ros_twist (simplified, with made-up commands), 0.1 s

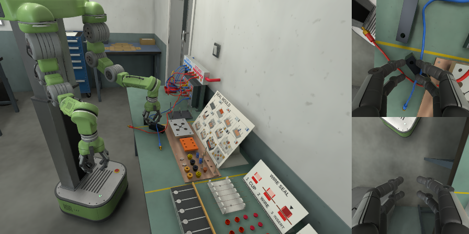R 405 -422 122, 0 0 -100, 82 57 0, 27, tips 18 -21 147, 18 21 146, -18 22 146, -18 -21 146. L 478 64 66, -4 5 -100, 77 64 0, 20, tips 18 18 147, 18 -18 147, -18 -18 147, -18 18 147. Base. Camera 837 -938 756, -17 83 -52, 97 24 6

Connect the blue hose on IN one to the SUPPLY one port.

right_twist: {linear: {x: 0.000, y: 0.000, z: 0.000}, angular: {x: 0.00, y: 0.00, z: 0.00}}
right_gripper: {position: 0.026}
right_thumb: {thumb_x: 0.000, thumb_y: 0.000, thumb_z: 0.000}
right_index: {index_x: 0.000, index_y: 0.000, index_z: 0.000}
right_middle: {middle_x: 0.000, middle_y: 0.000, middle_z: 0.000}
right_ring: {ring_x: 0.000, ring_y: 0.000, ring_z: 0.000}
left_twist: {linear: {x: 0.025, y: -0.023, z: 0.044}, angular: {x: 0.01, y: 0.01, z: -0.09}}
left_gripper: {position: 0.019}
left_thumb: {thumb_x: 0.000, thumb_y: 0.000, thumb_z: 0.000}
left_index: {index_x: 0.000, index_y: 0.000, index_z: 0.000}
left_middle: {middle_x: 0.000, middle_y: 0.000, middle_z: 0.000}
left_ring: {ring_x: 0.000, ring_y: 0.000, ring_z: 0.000}
cmd_vel: {linear: {x: 0.000, y: 0.000}, angular: {z: 0.00}}
